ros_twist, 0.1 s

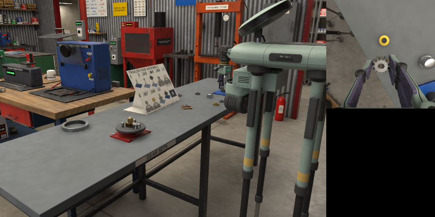R 499 -419 972, -1 -2 -100, 90 -43 0, 38. Base. Camera -277 1337 1379, 57 -77 -29, -81 -59 0

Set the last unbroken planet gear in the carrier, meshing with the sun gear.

twist: {linear: {x: 0.043, y: 0.238, z: 0.002}, angular: {x: 0.01, y: -0.01, z: -0.04}}
gripper: {position: 0.029}
cmd_vel: {linear: {x: 0.000, y: 0.000}, angular: {z: 0.00}}
